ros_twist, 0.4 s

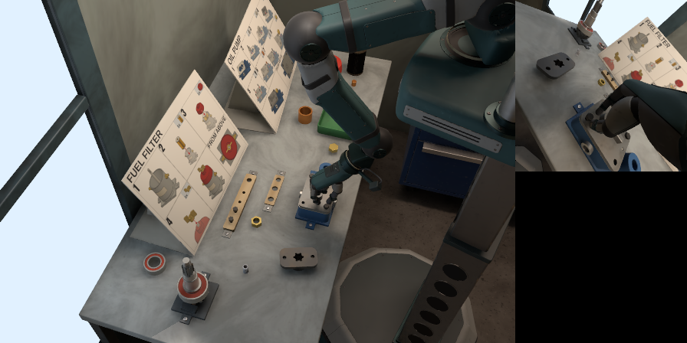R 269 168 76, 0 0 -100, 81 58 0, 5, tips 15 33 124, 16 61 126, 7 44 68. Camera -69 938 1207, 37 -52 -77, -83 -56 -2

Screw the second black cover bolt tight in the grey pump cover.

twist: {linear: {x: -0.039, y: 0.046, z: -0.001}, angular: {x: -0.01, y: 0.01, z: 0.24}}
gripper: {position: 0.005}
thumb: {thumb_x: 0.003, thumb_y: -0.001, thumb_z: 0.001}
index: {index_x: 0.000, index_y: 0.000, index_z: 0.000}
middle: {middle_x: 0.000, middle_y: -0.001, middle_z: 0.016}
